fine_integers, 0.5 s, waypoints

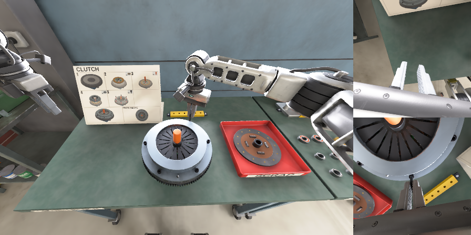R 487 -61 149, 0 1 -100, 49 87 0, 5. L 419 419 232, 0 0 -100, -34 -94 1, 24. Base. Head 0 45. Camera 121 0 493, 71 0 -71, 0 -100 0
48706,-6149,14876,-7906,-30399,-80,517,41941,41905,23238,30882,-5478,-61,2367,0,0,0,12,7860

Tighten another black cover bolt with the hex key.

48758,-5485,14768,10043,-29757,-60,29,41934,41924,23255,30880,-5477,-62,2367,0,-1,0,8,7859
